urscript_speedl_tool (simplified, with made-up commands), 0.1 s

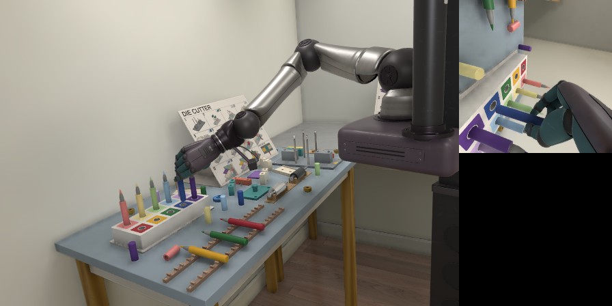R -174 291 939, -74 53 42, -49 0 -87, 4, tips 15 33 124, 16 59 125, 6 45 63, -10 42 56, -22 42 51. Base. Camera 420, -3 25 97, 99 11 0

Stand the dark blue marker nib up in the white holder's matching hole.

speedl(in_tool([0.020, 0.009, 0.025, 0.00, 0.00, 0.00]), a=5)
rq_move(255)
set_thumb([0.000, 0.000, 0.000])
set_index([0.000, 0.000, 0.000])
set_middle([0.000, 0.000, 0.000])
set_ring([0.000, 0.000, 0.000])
set_little([0.000, 0.000, 0.000])
set_base([0.000, 0.000, 0.00])
